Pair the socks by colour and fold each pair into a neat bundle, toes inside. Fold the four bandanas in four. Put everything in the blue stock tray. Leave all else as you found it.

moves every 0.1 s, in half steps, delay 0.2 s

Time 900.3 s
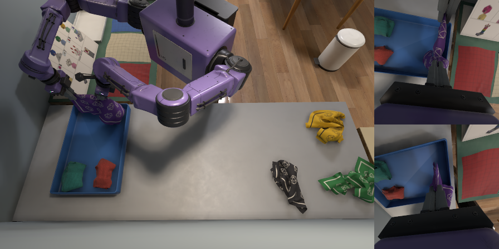C565 R373692372510599500502500600006e379632455 L402692372453588501502500600003e491624319

hold
hold
hold
hold
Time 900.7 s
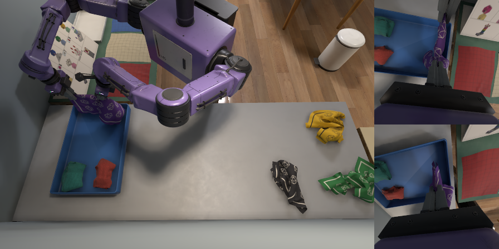C565 R373692372510599500502500600006e379632455 L402692372453588501502500600003e491624319

hold
hold
hold
hold
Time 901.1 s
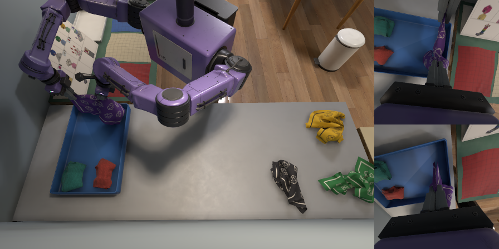C565 R373692372510599500502500600006e379632455 L402692372453588501502500600003e491624319

hold
hold
hold
hold
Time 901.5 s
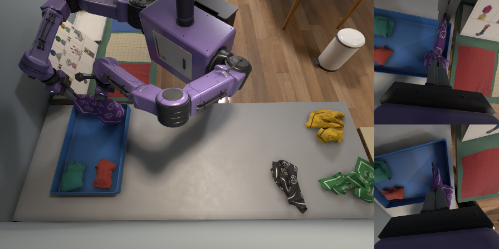C565 R373692372510599500502500600006e379632455 L402692372453588501502500600003e491624319

hold
hold
hold
hold
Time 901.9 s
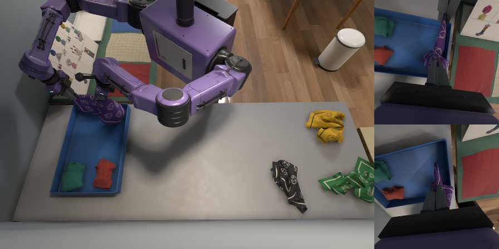C565 R373692372510599500502500600006e379632455 L402692372453588501502500600003e491624319

hold
hold
hold
hold
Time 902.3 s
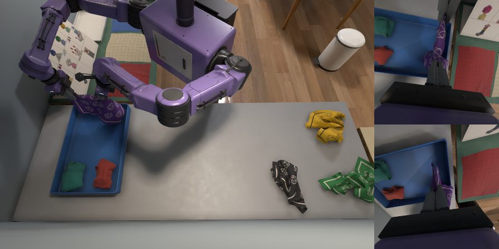C565 R373692372511599500502500600006e379632455 L402692372453588501502500600003e491624319

hold
hold
hold
hold
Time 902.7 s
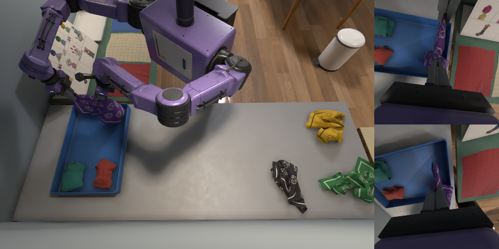C565 R373692372511599500502500600006e379632455 L402692372453588501502500600003e491624319

hold
hold
hold
hold
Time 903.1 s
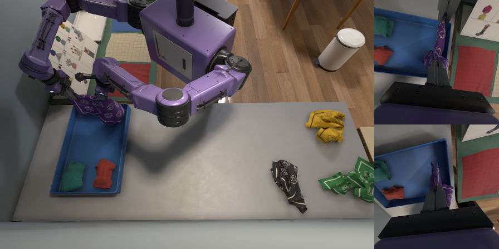C565 R372692372510599500502500600006e379632455 L402692372453588501502500600003e491624319

hold
hold
hold
hold
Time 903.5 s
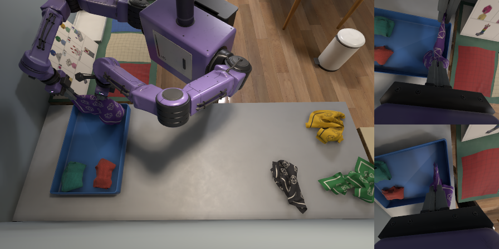C565 R373692372510599500502500600006e379632455 L403692372453588501502500600003e491624319

hold
hold
hold
hold
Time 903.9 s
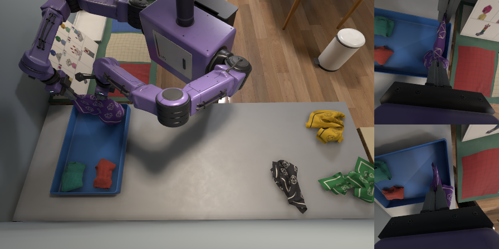C565 R372692372510599500502500600006e379632455 L402692372453588501502500600003e491624319

hold
hold
hold
hold
